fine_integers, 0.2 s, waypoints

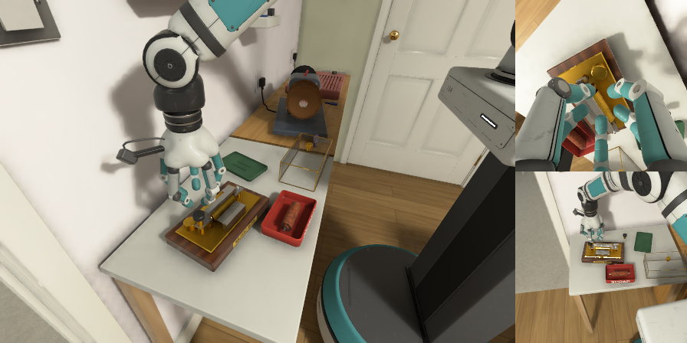R 660 279 118, 0 0 -100, -12 -99 0, 37, tips 0 -27 146, 25 -8 147, 15 22 147, -15 22 146, -25 -8 147. Camera 446 606 443, 20 -78 -59, -96 -27 2
66002,27944,11799,31355,-1947,50,3714,0,-2656,14623,2526,-758,14680,1515,2173,14663,-1529,2185,14641,-2537,-836,14673

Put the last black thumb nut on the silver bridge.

67594,22170,10799,30383,8036,10,3731,0,-2623,14641,2502,-769,14667,1534,2153,14666,-1547,2194,14639,-2545,-841,14689
